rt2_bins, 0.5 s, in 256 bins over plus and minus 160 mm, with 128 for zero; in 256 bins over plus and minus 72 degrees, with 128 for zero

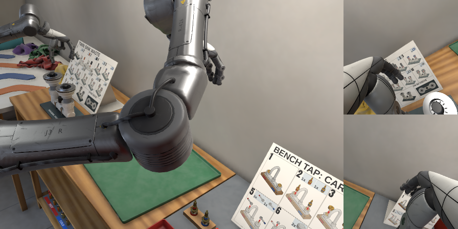R 668 -140 489, 0 0 -100, 100 0 0, 104, tips 9 -10 133, 25 112 135, 7 113 135, -11 113 131. L 448 636 307, 0 0 -100, -94 -35 0, 74, tips 11 -6 134, 26 -96 136, 7 -96 135, -11 -44 71. Base. Camera 239 -785 843, 42 75 -51, 88 -46 5

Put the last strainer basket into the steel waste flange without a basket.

1 128 128 128 128 128 128 0 128 128 128 128 128 128 128 128 128 128 128 128 128 128 128 128 128 128 72 128 128 128 128 128 128 128 128 128 128 128 128 128 128 128
